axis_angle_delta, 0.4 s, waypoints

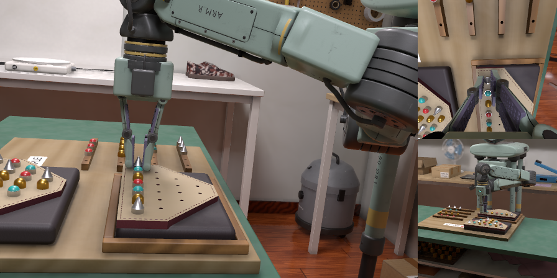R 661 95 72, 1 0 -100, -100 4 -1, 13. Camera 671 789 258, -16 -96 -21, -99 15 9

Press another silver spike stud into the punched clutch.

position: 0.0 0.0 -1.2; rotation: -0.27 0.96 -0.08 0.5; gripper: 0.0
